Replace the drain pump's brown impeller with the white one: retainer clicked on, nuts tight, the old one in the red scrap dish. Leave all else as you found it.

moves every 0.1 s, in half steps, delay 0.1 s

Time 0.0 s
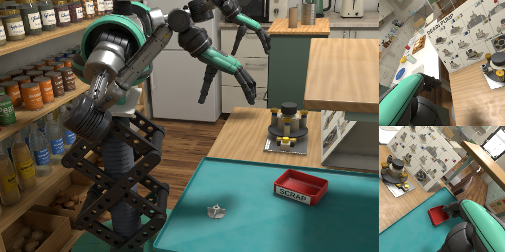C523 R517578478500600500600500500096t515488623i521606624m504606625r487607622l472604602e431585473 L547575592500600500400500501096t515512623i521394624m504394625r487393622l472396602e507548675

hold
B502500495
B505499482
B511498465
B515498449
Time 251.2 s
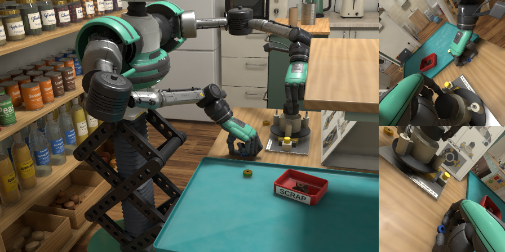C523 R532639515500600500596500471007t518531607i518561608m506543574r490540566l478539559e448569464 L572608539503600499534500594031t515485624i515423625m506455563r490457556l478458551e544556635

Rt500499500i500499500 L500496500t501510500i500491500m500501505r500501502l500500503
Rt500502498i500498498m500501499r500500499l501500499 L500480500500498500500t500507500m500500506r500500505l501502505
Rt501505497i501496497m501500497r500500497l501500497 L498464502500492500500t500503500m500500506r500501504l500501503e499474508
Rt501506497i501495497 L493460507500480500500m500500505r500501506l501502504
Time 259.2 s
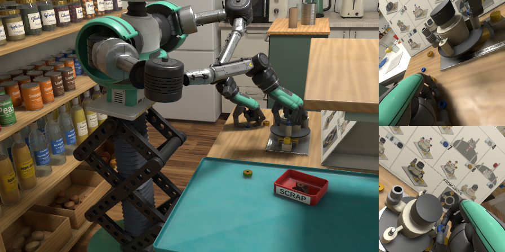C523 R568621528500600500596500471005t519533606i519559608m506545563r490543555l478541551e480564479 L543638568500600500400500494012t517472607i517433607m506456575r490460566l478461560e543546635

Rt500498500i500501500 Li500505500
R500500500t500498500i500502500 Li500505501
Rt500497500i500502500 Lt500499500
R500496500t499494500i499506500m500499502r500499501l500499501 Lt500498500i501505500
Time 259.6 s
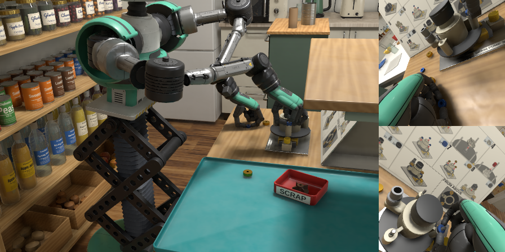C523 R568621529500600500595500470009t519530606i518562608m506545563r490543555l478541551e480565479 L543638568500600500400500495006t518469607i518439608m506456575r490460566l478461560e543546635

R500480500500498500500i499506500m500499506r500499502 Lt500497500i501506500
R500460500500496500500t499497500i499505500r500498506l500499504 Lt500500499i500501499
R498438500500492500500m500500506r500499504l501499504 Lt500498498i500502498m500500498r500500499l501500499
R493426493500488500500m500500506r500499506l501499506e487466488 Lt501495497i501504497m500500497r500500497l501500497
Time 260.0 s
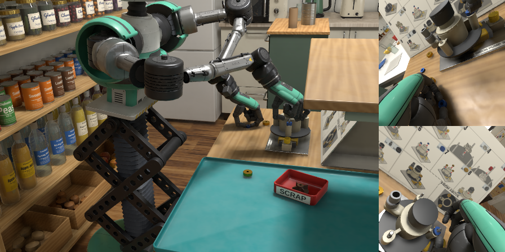C523 R568614528500600500596500473016t518525606i517568608m506544569r490541560l478540554e479562478 L543638568500600500400500495005t518469606i518441608m506456574r490460566l479461559e543546635

R472434468500486500500r500499505e460468469 L500492500t501494497i501505497m500500497
R449456441500484500500m500500503r500499504l501500504e429480453 L500484500498498500500t500494498i501507497m500500497r500500497l501500497
R433492425500482500500t499500500 L498478500m500500497r500500497
R430518419500482500500l500500501 L498474498500498500500m500500497r500500497l501500498
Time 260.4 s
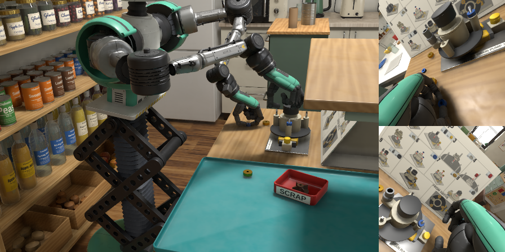C523 R560605518501600500599499484016t517525606i517569608m506544574r490540565l479539559e467558470 L543635568500600499400500495003t518467606i518441608m506456570r490460562l479461556e543544636

R430544419502484502500 L500464498502496500500m500500497r500500497l500500498e496478501
R433552421502484502500 L507446495500492500500e493466505
R435554423500482502500 L516428488500486500500m500500497r500499497l500499498
R435552425500482500500 L527414477500482500500
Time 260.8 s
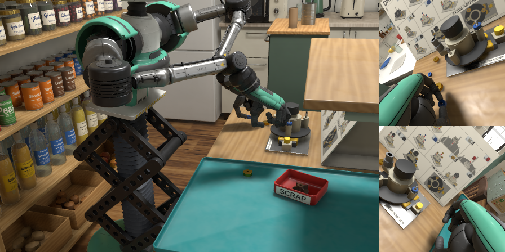C523 R546614502500600500600500496016t517525606i517569608m506544574r490540566l479539560e446561463 L544625566500600499401500489003t518467606i518441608m506456567r490460559l479461553e541539637

R433556427500484500500 L536414468500480500500m500500497l500499498
R437552428500486500500 L543418461500480500500
R451542441500488502500 L552432452502480500500m500499498r499499499l500499499e490478465
R465528459500492502500 L561452445500480500500e490488448
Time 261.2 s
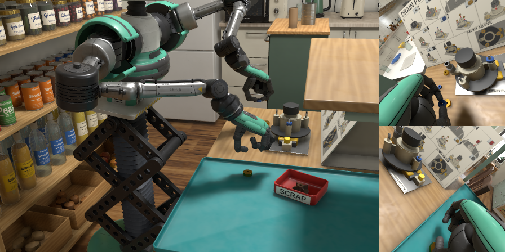C523 R534625488500600500600500507016t517525606i517569608m506544574r490540566l479539560e429561462 L553608559500600500403500475003t518467606i518441608m506456563r490459557l479459551e540534633

R482516480500496500500 L562486443500480500500e494508439
L555516450500482500500r500498499l500499500e497524441
R500502500 L534538472500488498500e499528460
L513544490498492498500
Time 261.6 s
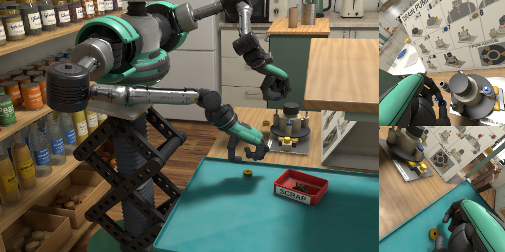C523 R532627485500600500600500509016t517525606i517569608m506544574r490540566l479539560e426561462 L563609549499600500407499463004t518467606i518441608m506455563r490457556l478458551e539537622

L500532500
hold
R500498500
hold
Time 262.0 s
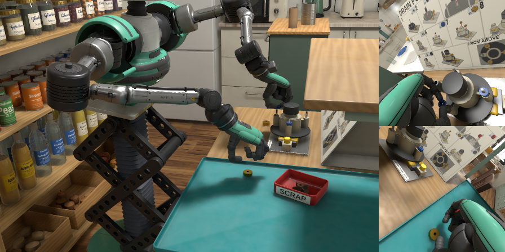C523 R532627485500600500600500509016t517525606i517569608m506544574r490540566l479539560e427561462 L563613549500600500408500461004t518467606i518441608m506455563r490457556l478458551e539539621

hold
Rt501498504i499504506
Rt501489514i498515515
Rt500475517i498528515
Rt500469511i499530507
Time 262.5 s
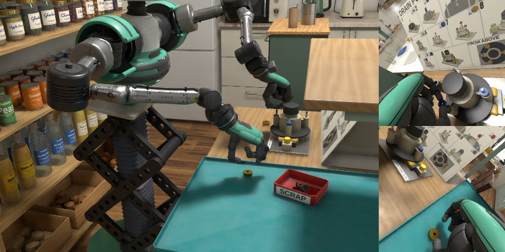C523 R532627485500600500600500509038t518512621i515586623m506544574r490540566l479539560e427561462 L563613549500600499408500461004t518467606i518441608m506455563r490457556l478458551e539539621

Rt499477503
Rt498489499
Rt498495499
hold
hold
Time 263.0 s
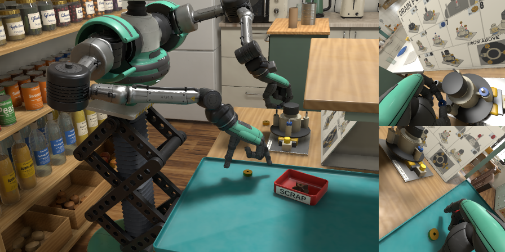C523 R532627485500600500600500509072t515488623i515605624m506544574r490540566l479539560e427561462 L564613549500600500408500461004t518467606i518441608m506455563r490457556l478458551e539539621

Rt499508501i500490502 L499504506
Rt500512501i501484502 L499510510
Rt500512501i500484501 L497512510
Rt500512500i500488500 L498508504
Rt500513500i500488500 L500506500
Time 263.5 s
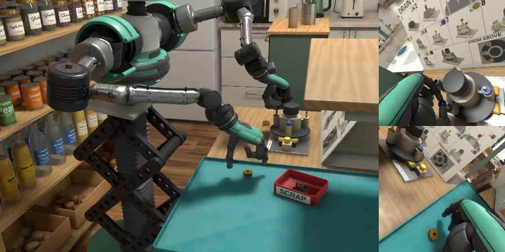C523 R532627485500600500600500509050t515501624i515588625m506544574r490540566l479539560e427561462 L563615550500600499408500462004t518467606i518441608m506455563r490457556l478458551e540540622

Rt500512500i500495500 L500508500
Rt500505500i500495500
Rt500503500 L500506500
Rt500503500
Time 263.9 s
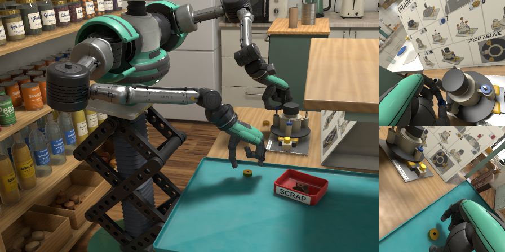C523 R531627485500600500600500509034t515513624i515579625m506544574r490540566l479539560e427561462 L563616550500600499408500461003t517466605i518441608m506455563r490457556l478458551e540540622

Rt500499500 Lt501496499
Rt500504500i500494500m500500499l500500499
Rt500501500i500498500m499500500l501500500 L500500500
Rt500502500i500501500 L500496500
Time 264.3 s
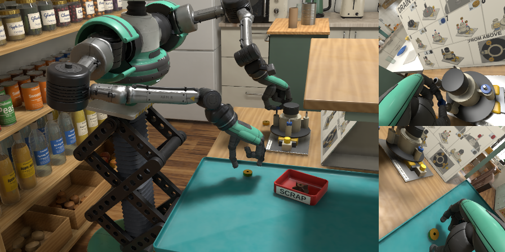C523 R531627485500600500600500509029t515515624i515575626m506544574r490540566l478539559e427561462 L563616550500600499408500461003t518466605i518441608m506455563r490457556l478458551e540540622

Rm500500501
hold
hold
L498496498
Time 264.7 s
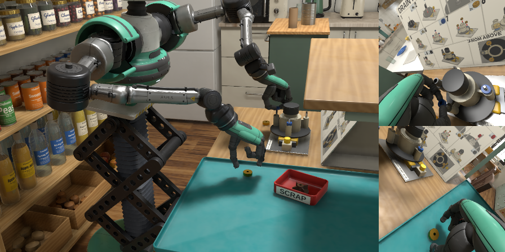C523 R532627485500600500600500509030t515516624i515577626m506544574r490540566l479539559e427561462 L563615550500600499408500461003t518467606i518441608m506455563r490457556l478458551e540540622

L497496496
hold
L500502500
L500506500
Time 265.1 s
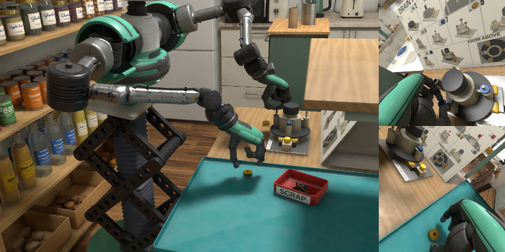C523 R532627485500600500600500509030t515516624i515577626m506544574r490540566l479539559e427561462 L563615549500600500408500461003t518467606i518441608m506455563r490457556l478458551e539540621

L500508500
hold
hold
hold
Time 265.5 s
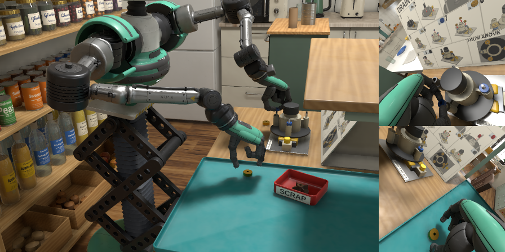C523 R532627485500600500600500509030t515516624i515577626m506544574r490540566l479539559e427561462 L563616549500600500408500461003t518467606i518441608m506455563r490457556l478458551e540540621

L500508500i502508496
L500516500
L500518500
L500514500
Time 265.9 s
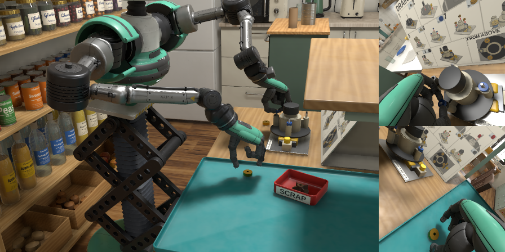C523 R532627485500600500600500509030t515516624i515577626m506544574r490540566l479539559e427561462 L563618549500600499408500461003t518467606i519441608m506455563r490457556l478458551e540542621

L500512500
L500514500
hold
hold
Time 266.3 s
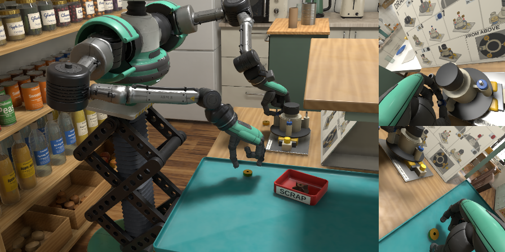C523 R531627485500600500600500509030t515516624i515577626m506544574r490540566l479539559e427561462 L563620549500600499408500461003t518467606i519442608m506455563r490457556l478458551e540543620

L502502500500502500500t500497499i500505498
L502502500500504500500t500499499i500502499
R500500500 Lt500501500i500499500
Lt500501500
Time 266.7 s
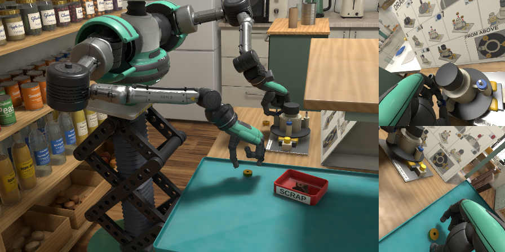C523 R531627485500600500600500509030t515516624i515577626m506544574r490540566l479539559e427561462 L563620549501600499407500463004t518467606i519441607m506455563r490457556l478458551e540543621

Lt500502500i500498500
L502498500t500503500i500497500
L502482500502498502500t500506501i500492500m500500502r500501501l500501501e496486498
L502464500500500502500t499506500i498489500m500501506r500500503l500500503e496476503
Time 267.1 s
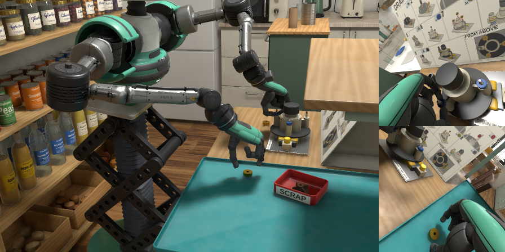C523 R531627485500600500600500509030t515516624i515577626m506544574r490540566l479539559e426561462 L562619549500600500407500463010t518472607i519438607m506455563r490457556l478458551e540542621

L504446500500514500500t499503500i498489501r500501504l501502505
L502442502500530500500i499497500m500500506r500503505l500501503
L503442508500538500500i500501500m500500506r500503504l501502504
L508448515500538500500r500502504
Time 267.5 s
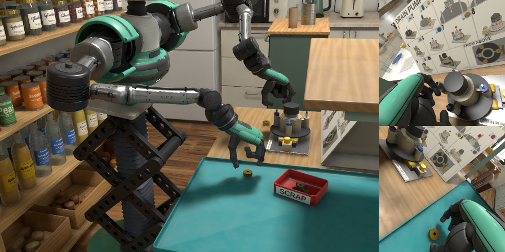C523 R531627485500600500600500509030t515516624i515577626m506544574r490540566l479539559e427561462 L563608550500600500402500479017t517475607i517430607m506456572r490460562l478460556e540535627

L513464524500540500500i500502500r500500502l501501503
L516480532500540500500i500501500r500500502
L519488543500540500500e498492580
L522494547500538500500r500499501l500500501
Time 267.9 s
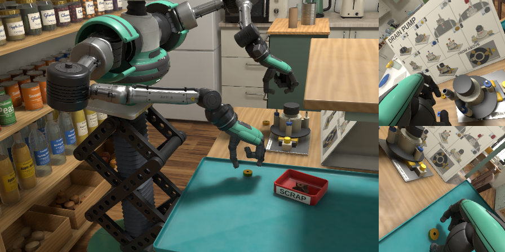C523 R531627485500600500600500509030t515516624i515577626m506544574r490540566l479539559e426561462 L567603556500600500400500507015t517475607i517431607m506456574r490461565l479461559e540533642

L526502550500538500500r500499501
L526508550500538500500
L522518547500540500500
L519524541500540500500
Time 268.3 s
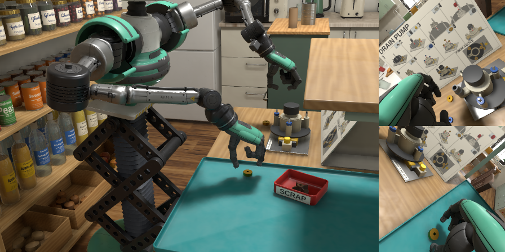C523 R531627485500600500600500509030t515516624i515577626m506544574r490540566l479539559e426561462 L572604566500600500406500535015t517475607i517431607m506456574r490460566l479461560e538536658

L516534532500538500500e490520551
L515540528500538500500
L513546524500538500500
L511552522500538500500
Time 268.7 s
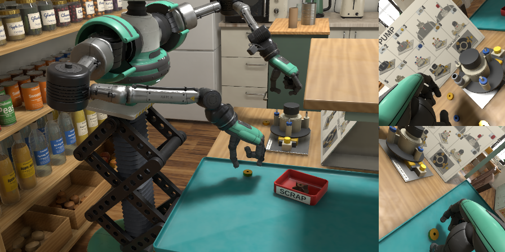C523 R531627485500600500600500509030t515516624i515577626m506544574r490540566l479539559e426561462 L575612572500600500420500559015t517475607i517431607m506456574r490460566l479461560e536541667

L510556519500540500500
L508556519500538500500
L508550515498534500500
L506542513498530498500e499510506
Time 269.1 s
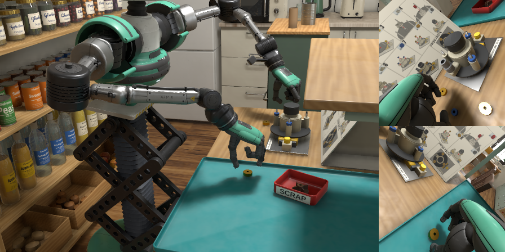C523 R532627485500600500600500509030t515516624i515577626m506544574r490540566l479539559e426561462 L577624576500600500438500579015t517475607i517431607m506456574r490460566l479461560e536546671

L503524508500518498500e500502502
L502506502
hold
hold
hold
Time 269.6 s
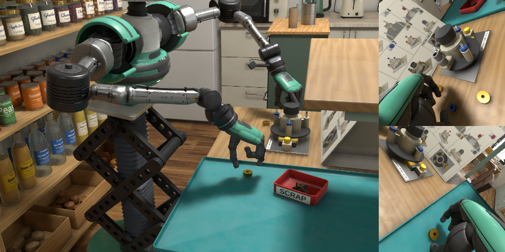C523 R531627485500600500600500509030t515516624i515577626m506544574r490540566l479539559e426561462 L577627577501600500445500583015t517475607i517431607m506456574r490460566l479461560e536547671

hold
L500528500500500502500
L500554500
L502554500
L500534500
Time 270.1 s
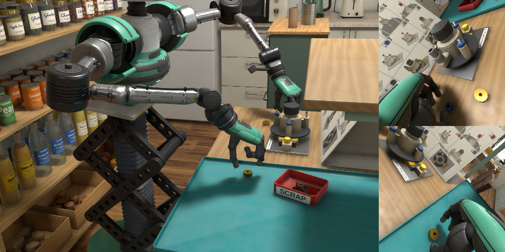C523 R531627485500600500600500509030t515516624i515577626m506544574r490540566l479539559e426562462 L577634577499600500445500583015t517475607i517431607m506456574r490460566l479461560e537551669

L500518500
L500510500
L500504500
hold
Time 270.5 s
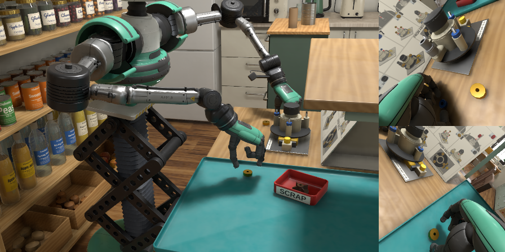C523 R531627485500600500600500509030t515516624i515577626m506544574r490540566l479539559e426561462 L577638576500600500445500583015t517475607i517431607m506456574r490460566l479461560e538552668

hold
Lt500497500i500502500
Lt500495500i500505501
L500500500
Lt501497500i501505500
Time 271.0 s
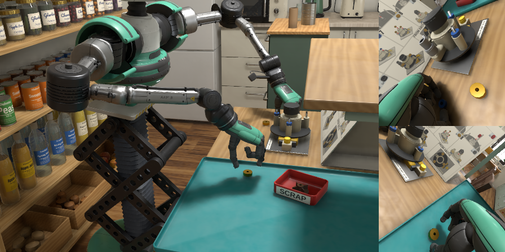C523 R531627485500600500600500509030t515516624i515577626m506544574r490540566l479539559e426561462 L577638576500600500445500583010t517471607i517435608m506456574r490460566l479461560e538552669

Li501506500
Lt501499500i501505500
Lt500498500i501505500
Lt500500499i500501499
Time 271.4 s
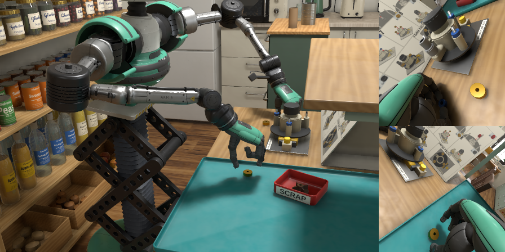C523 R531627485500600500600500509030t515516624i515577626m506544574r490540566l479539559e426561462 L577638576500600500445500583006t518469607i518440608m506456574r490460566l479461560e538552668

Lt500498498i500503498m500500499r500500499l500500499
Lt500495497i500505497m500500497r500500497l501500497
L500498500
L500492500t500494498i501506498m500500497r500500497l501499497
